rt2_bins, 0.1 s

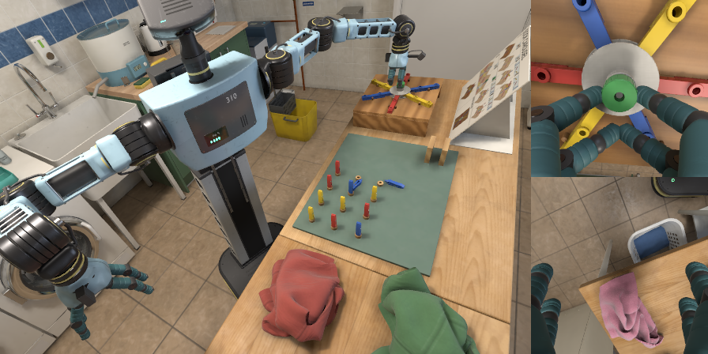R 360 -440 258, 0 0 -100, 0 100 0, 112, tips 19 -66 131, 19 66 131, -19 66 131, -19 -66 131. L 133 760 131, -1 1 -100, 46 -89 -1, 23, tips 19 19 130, 19 -20 130, -19 -6 126, -19 6 126. Base. Camera 802 -257 776, -66 32 -68, 58 79 -19

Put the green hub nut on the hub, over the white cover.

0 128 128 128 128 128 128 0 128 128 128 128 128 128 128 128 128 128 128 128 128 130 128 128 129 99 237 128 128 128 128 128 128 128 128 128 128 128 128 128 128 128
